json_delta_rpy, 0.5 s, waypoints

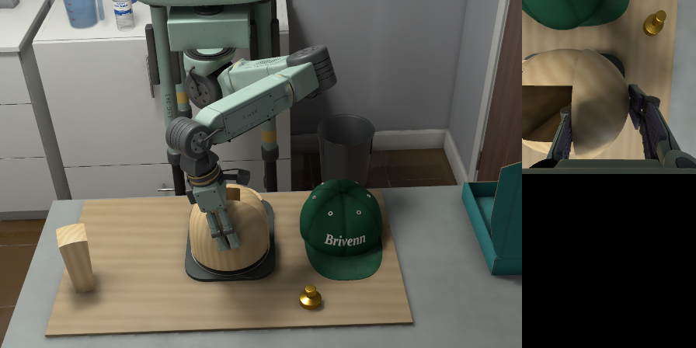R 713 46 919, 0 24 -97, 100 0 0, 61. Base. Camera 1820 138 1898, -80 -1 -60, 1 100 -4

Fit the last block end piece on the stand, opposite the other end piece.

{"arm": {"position": {"x": -3.3, "y": 0.5, "z": -10.6}, "grip": 0.43}}
